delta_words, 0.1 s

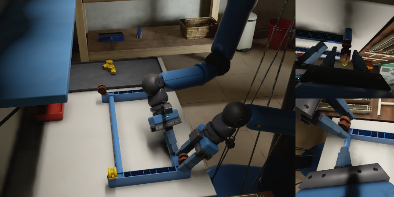R 84 749 802, 30 76 -58, -88 -1 -48, 0. L 105 731 729, -65 76 -5, 7 0 -100, 50. Base. Camera 801, 0 56 83, 100 0 0

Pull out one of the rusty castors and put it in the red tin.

R right 2 down 14 away 2 tipaway 1 open 1 L left 2 down 2 near 1 tipaway 0 B500500500
